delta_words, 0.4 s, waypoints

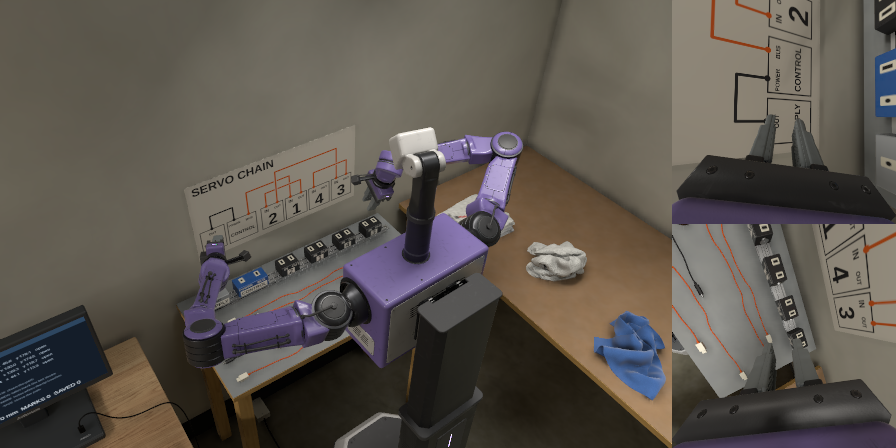R 105 1276 1501, -26 93 26, -38 -35 86, 26. L -362 1314 1352, -11 32 94, 3 95 -32, 26. Base. Camera 1550, 0 67 74, 100 0 0

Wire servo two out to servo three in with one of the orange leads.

R right 12 down 88 away 20 tipaway 5 cw 1 tipright 25 L left 7 down 74 near 49 tipnear 14 ccw 24 tipleft 12 B500500500
